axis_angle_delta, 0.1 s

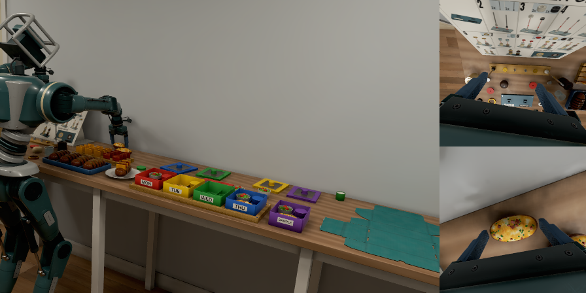R 647 -72 26, 20 -1 -98, -11 -99 -1, 106. L 498 421 279, 1 0 -100, -18 -98 0, 102. Base. Camera -1137 -1496 585, 90 38 -23, 41 -91 10

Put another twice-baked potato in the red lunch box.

right gripper: 10.3
left position: 0.0 0.0 0.0
base: 0.0 0.0 0.0
